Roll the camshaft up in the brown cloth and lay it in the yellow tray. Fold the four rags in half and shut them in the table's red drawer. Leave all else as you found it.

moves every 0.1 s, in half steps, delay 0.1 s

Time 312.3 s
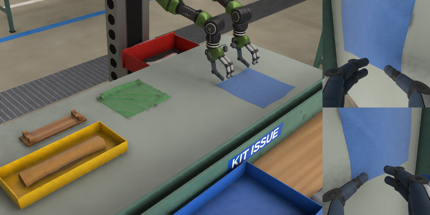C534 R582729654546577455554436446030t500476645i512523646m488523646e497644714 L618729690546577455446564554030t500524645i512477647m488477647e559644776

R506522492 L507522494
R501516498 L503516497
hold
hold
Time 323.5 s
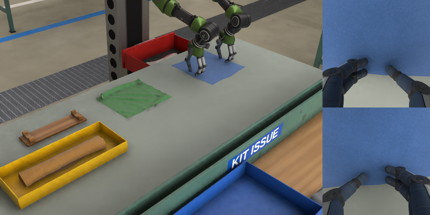C534 R548737682500600500567500426033t500475646i512525646m488524647e495645714 L590737719500600500433500574033t500526646i512476646m488476646e562641771

Rt500499500 Lt500499500i500498501
hold
Lm500498501
hold
Rt500504500i500496500m500497500 Lt500496500i500503501m500503501
Rm500496500 Lt500495500i500505500m500504500
Rt500505500i500496500m500496500 Lt500495500i500505500m500505500
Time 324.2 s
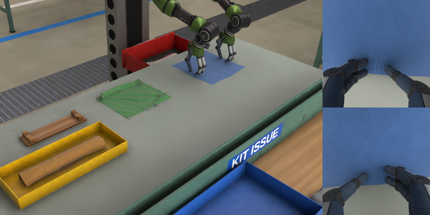C534 R548737682500600500567500426032t500475645i512524646m488524646e495645713 L590737719500600500433500574031t500524646i512477647m488477647e562641772

R496502501t500504500i500496500m500496500 Lt500495500i500505500m500505500
Rt500504500i500496500m500496500 Lt500495500i500505500m500505500
Rt500504500i500496500 Lt500495500i500505500m500504500
Rt500504501i500496501m500497501 Lt500495500i500505500m500504500
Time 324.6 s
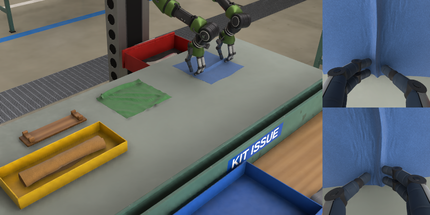C534 R548737682500600500567500426020t500481645i512518646m488518646e495645713 L590737719500600500433500574017t500517646i512484646m488484646e562641771

Rt500504501i500496501m500497501 Lt500495500i500504500m500504500
Rt500504500i500496500m500496500 Lt500495500i500504500m500504500
R499504502t500505500i500494500m500495500 Lt500495500i500504500m500504500
Rt500505500i500494500m500495500 Lt500495500i500504500m500504500
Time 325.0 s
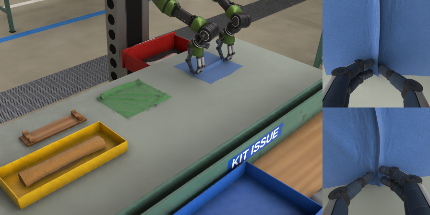C534 R548737682500600500567500426011t500486646i512514647m488515646e495645713 L590737720499600501433499574007t500512646i512489646m488488646e562641771

Rt500505500i500495500m500496500 Lt500495500i500504500m500504500
Rt500505500i500495500m500496500 Lt500495500i500504500m500504500
R498502500t500505500i500495500m500496500 Lt500495500i500504500m500504500
Rt500505500i500495500m500495500 L500504500t500494500i500505500m500504500
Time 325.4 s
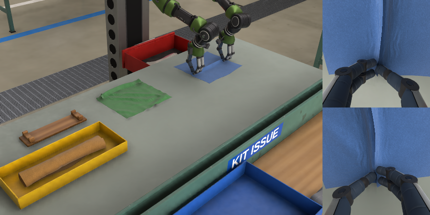C534 R548737682500600500567500426001t500491645i512508647m488510646e495645713 L590737720499600501433499574000t500508646i512492647m488492646e562641771

Rt500505500i500494500m500495500 Lt500494500i500505500m500504501
R498504500t500500499i500494500m500494500 L500504500t500498499i500506499m500505500
Rt500500499i500498499m500494499 L500502500i500503499m500506500
Rm500493499 Lt500484492i500512494m500511494
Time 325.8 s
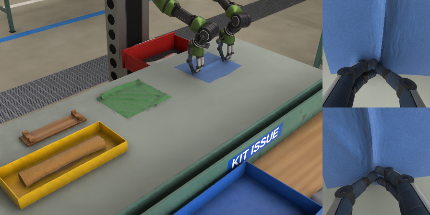C534 R548736682500600500567500426000t500492646i512505648m488506647e495645713 L590736720499600501433499574000t500508647i512494648m488495648e562640771

Rt500515494i500489495m500491496 L499502502t500472484i500520489m500518489
R497502503t500526486i500480490m500482490 Lt500464476i500527484m500525484
Rt500533477i500473484m500476484
Rt500531478m500476485
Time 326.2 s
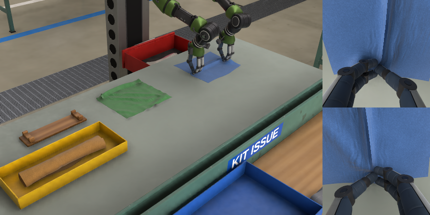C534 R548737682500600500567500426000t500494645i512503647m488504647e495645713 L590737719499600500433499574000t500505646i512494647m488497646e562641771

Rt500530479 L499502502
R496502501
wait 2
R496504501
hold
L499504504
hold
L499502504
hold
R496502501
hold
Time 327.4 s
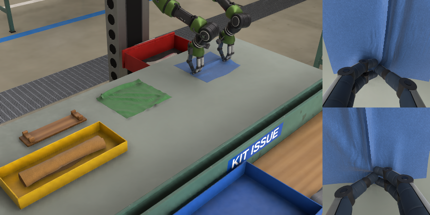C534 R548737682500600500567500426000t500495644i512503646m488503646e495645713 L590737719499600500433499574000t500505646i512495647m488497646e562641771

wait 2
R499498502495500497500 L497498503497500497500
R499492504492500494500 L494492501492500492500
R500486506488500493500 L492486502489500488500
R500478506487502491500 L493480504489500488500
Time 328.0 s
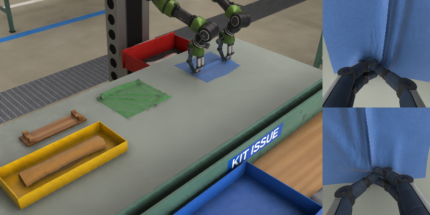C534 R548737682501600499567498426000t500495644i512503646m488503646e494646715 L590736719501600499433501574000t500505646i512495647m488497646e560643773

R500474506484500487500 L493474504486500485500
R500470506482500484500 L493470506482500484500
R498468507479500481500 L493468506479500483500
R495464505479500481500 L495464505479500481500
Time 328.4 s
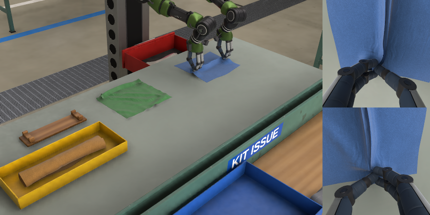C534 R549733683508599491566488426000t500495644i512502646m488503646e486651721 L589733719509599491434512574000t500505646i512495647m488497646e554650783

R493460506479500481500 L495460505479500481500
R493458506479500481500 L495458505479500481500
R494456508479500481500 L496456507479500481500
R494456508479500481500 L496456507479500481500
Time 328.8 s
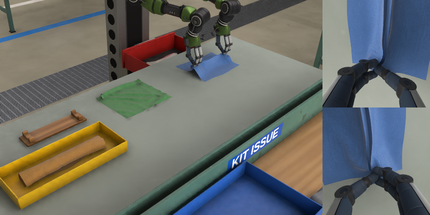C534 R548727683518596479564472429000t500495644i512502646m488503646e477656728 L589727720519596479436528571000t500505646i512495647m488497646e547655793

R494452508479500481500 L494452510479500481500
R494450510481500482500 L492450510481500482500m500523486
R493444512484500484500 L491444513484500484500
R491442515484500485500 L491442515484500485500
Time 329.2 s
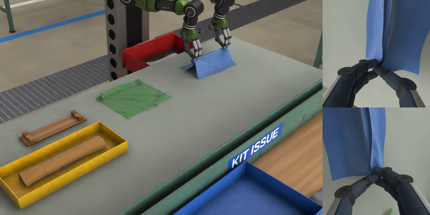C534 R548719684529590468560457433000t500495644i512502646m488503646e468659734 L588719721529590468440543567000t500505646i512495647m488497646e541658803

R490438517484500485500 L490440519484500485500
R489440521484500485500 L489440521484500485500
R485442524484500485500 L487442524484500485500
R484448529482500486500 L486446528482500486500
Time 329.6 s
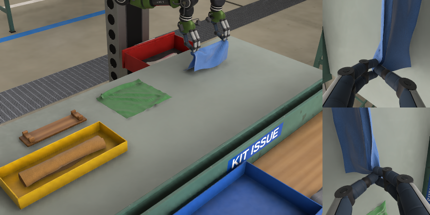C534 R547709686536584460556446437000t500495644i512502646m488503646e461660739 L587709723536584460444554563000t500505646i512495647m488498646e536660811

R483456531482500484500 L483456531482500486500
R482466535484500485500 L480466536484500485500
R474476546489500488500 L474476546
R468482560 L466482560494498493500
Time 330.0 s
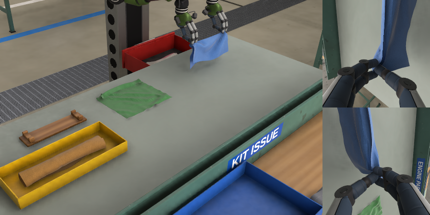C534 R544701691543577452551436443000t500495644i512502646m488503646e452660743 L585701728543577452448564557000t500505646i512495646m488498646e531660820

R453488578498498499500 L454488581
R445490594 L444490598
R437494602 L436492607500498500500
R436494605500498500500 L432494608
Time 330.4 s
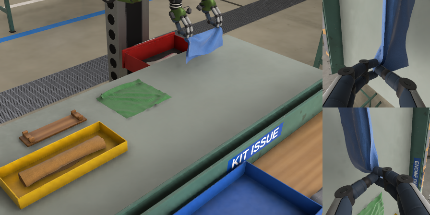C534 R538699702545574450550433445000t500495644i512502646m488503646e441659747 L578699739545574451450567555000t500505646i512495646m488498646e525659834

R435498601 L433498603
R436502597502498500500 L434502599500498500500
R436506590 L435506597
R439510585502498501500 L436510590502498501500
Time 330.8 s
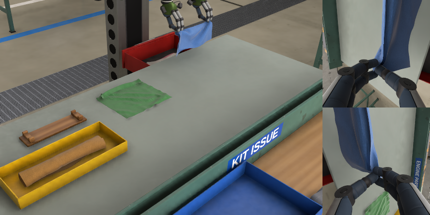C534 R528698719545574450551433446000t500495644i512502646m488503646e427657745 L567698756546574451449567554000t500505646i512495646m488498646e518653853

R445514576 L444514580
R453518561502498501500 L454518563503498503500
R468526543505498505500 L468524545503498505500
R478534526508498506500 L478534528506500507500
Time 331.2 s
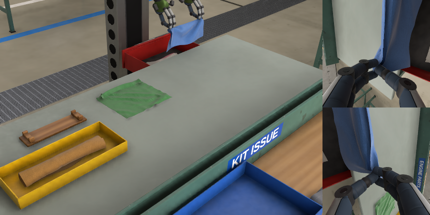C534 R518700733545575451551434445000t500495644i512502646m488503646e417653738 L558700770546575452448566555000t500505646i512495646m488498646e517645869

R485548516511500510500 L484548518508500508500
R488558511511500510500 L488558511511500510500
R492566508511500510500 L492566508511500510500
R493566506511500510500 L495566505511500510500
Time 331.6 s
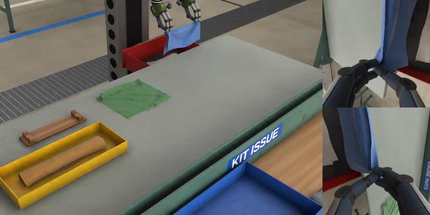C534 R515707736542579455554439443000t500495644i512502646m488503646e417653737 L554707774543579456445561557000t500505646i512495646m488498646e517644871

R497564503511500510500 L497564503511500510500
R498562500511500510500 L498562500511500510500
R502560500510500508500 L500560498509500510500
R502558500508500508500 L502560500508500508500
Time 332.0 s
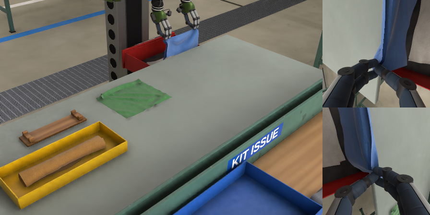C534 R514718737537584460558445439000t500495644i512502646m488503646e419654739 L554718775538584461442555560000t500505646i512495647m488498646e516646867

R501558498508500508500 L503558497508500508500
R503556497508500508500 L503558497510500508500
R503558495510500508500 L505556495508500508500
R505554495508500508500 L505554495508500508500
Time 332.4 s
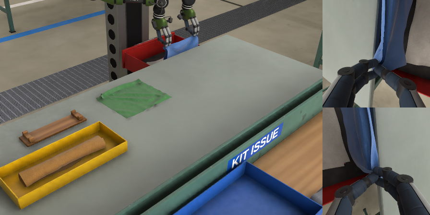C534 R515728737533587464560451437000t500495644i512502646m488503646e422655741 L554728775534587465440549563000t500504646i512495647m488498646e516649861

R503538495 L503538495506500507500
R501520498503500503500
hold
hold
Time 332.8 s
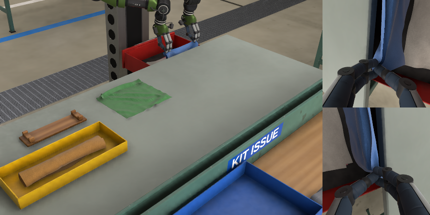C534 R515735736530590467562456435000t500495644i512502646m488503646e426656743 L555735774531590468438544565000t500504645i512495647m488498646e516652856

hold
hold
hold
hold
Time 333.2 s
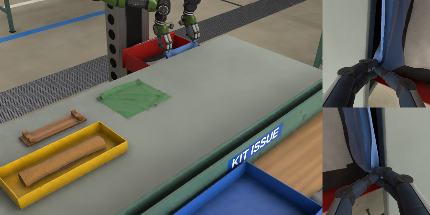C534 R515735736530590468562456435000t500495644i512502646m488503646e426656743 L555735774530590468438544565000t500504645i512495647m488498646e516652856

R501502498 L502500500
hold
hold
L500500500
